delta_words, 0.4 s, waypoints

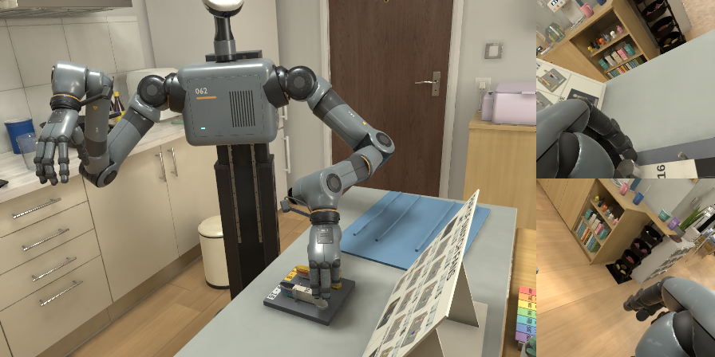R -469 272 899, 1 100 0, -9 0 -100, 96, tips 17 -13 122, 29 106 123, 6 107 125, -18 107 121. L 73 535 755, 1 100 -1, 8 1 100, 13, tips 17 -33 123, 25 -62 125, 6 -63 124, -14 -43 56. Base. Camera 596, -3 34 94, 100 7 0

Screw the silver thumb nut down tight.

R left 1t500500500 L up 1 away 1 cw 3 close 13t505465484i498520493m500518492r500501500 B500500500
